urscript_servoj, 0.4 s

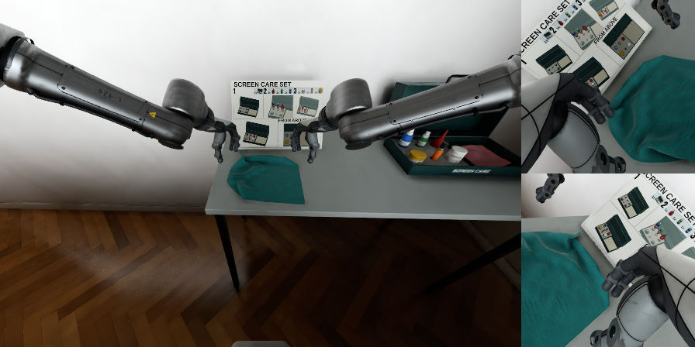R joints 111 64 -116 121 61 -37 73, 645 -139 155, -1 0 -100, 91 41 -1, 56, tips 13 15 134, 26 87 135, 7 87 135, -11 43 71. L joints 117 57 -124 120 58 -31 81, 647 108 154, 0 0 -100, -90 43 0, 56, tips 13 -15 134, 26 -86 135, 7 -87 135, -11 -44 71. Torso joints 668. Base. Head 0 42. Camera 138 0 524, 74 0 -67, 0 -100 0
servoj([1.9324, 1.1099, -2.0264, 2.1132, 1.0601, -0.6487, 1.2808]) # right
rq_move(118) # right
set_thumb([0.013, 0.015, 0.134]) # right
set_index([0.026, 0.087, 0.135]) # right
set_middle([0.007, 0.087, 0.135]) # right
set_ring([-0.011, 0.043, 0.071]) # right
servoj([2.0464, 1.0028, -2.1729, 2.0858, 1.0142, -0.5447, 1.4130]) # left
rq_move(118) # left
set_thumb([0.013, -0.015, 0.134]) # left
set_index([0.026, -0.086, 0.135]) # left
set_middle([0.007, -0.087, 0.135]) # left
set_ring([-0.011, -0.044, 0.071]) # left
set_torso([0.668])
set_base([0.000, 0.000, 0.0000])
set_head([0.0000, 0.7326])

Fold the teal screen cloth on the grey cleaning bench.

servoj([1.7598, 0.9708, -1.9805, 2.0022, 0.8546, -0.8405, 1.6624]) # right
set_index([0.026, 0.086, 0.135]) # right
set_middle([0.007, 0.086, 0.135]) # right
servoj([1.8633, 0.8792, -2.1135, 1.9578, 0.8464, -0.7191, 1.7317]) # left
set_thumb([0.013, -0.014, 0.134]) # left
set_middle([0.007, -0.086, 0.135]) # left
set_ring([-0.011, -0.043, 0.071]) # left
set_head([-0.0003, 0.7300])
